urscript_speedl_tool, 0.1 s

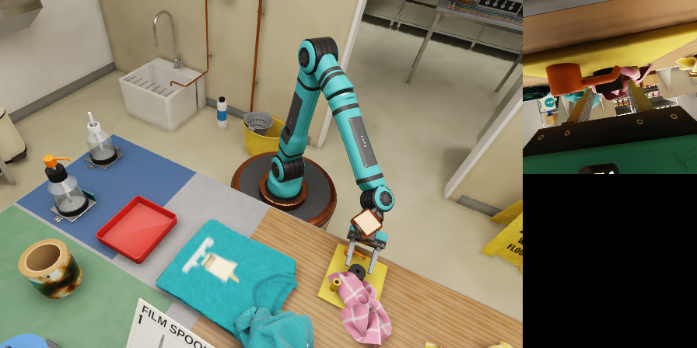R 382 869 482, -32 42 -85, 94 1 -35, 59. Base. Camera 917, 7 71 70, 100 -9 0

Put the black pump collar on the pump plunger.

speedl(in_tool([0.010, 0.002, 0.040, 0.00, 0.00, 0.00]), a=5)
rq_move(117)
set_base([0.000, 0.000, 0.00])
